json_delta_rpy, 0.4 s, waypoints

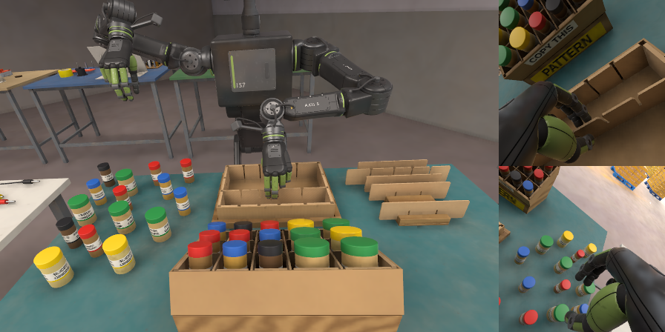R 365 -330 1118, 0 0 -100, 100 0 0, 44, tips 15 17 124, 23 76 126, 6 77 125, -10 40 66, -22 39 60. L 485 47 851, 2 0 -100, -100 -5 -2, 15, tips 15 -32 124, 23 -62 125, 7 -62 125, -10 -40 61, -22 -39 55. Base. Camera 1116 46 1317, -85 -7 -51, -4 100 -7

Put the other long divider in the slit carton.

{"right": {"position": {"x": 0.1, "y": -0.5, "z": -0.2}, "rotation": {"roll": -0.1, "pitch": -0.1, "yaw": 0.0}, "thumb": {"thumb_x": -0.2, "thumb_y": 0.5, "thumb_z": 0.3}, "index": {"index_x": -0.1, "index_y": -1.3, "index_z": 0.1}, "middle": {"middle_x": 0.0, "middle_y": -0.2, "middle_z": -0.6}, "ring": {"ring_x": -0.1, "ring_y": 0.1, "ring_z": -0.6}, "little": {"little_x": 0.2, "little_y": 0.0, "little_z": 0.1}}, "left": {"position": {"x": -5.2, "y": 26.6, "z": 43.5}, "rotation": {"roll": 0.8, "pitch": 0.2, "yaw": -0.1}, "grip": 0.16, "thumb": {"thumb_x": 0.1, "thumb_y": -0.1, "thumb_z": -0.5}, "index": {"index_x": 0.0, "index_y": -0.3, "index_z": -0.2}, "middle": {"middle_x": -0.3, "middle_y": 0.4, "middle_z": 0.1}, "ring": {"ring_x": -0.1, "ring_y": -0.2, "ring_z": 1.0}, "little": {"little_x": 1.0, "little_y": 0.0, "little_z": 2.6}}, "base": {"forward": 0.1, "left": -0.1, "turn_left": 0.0}}
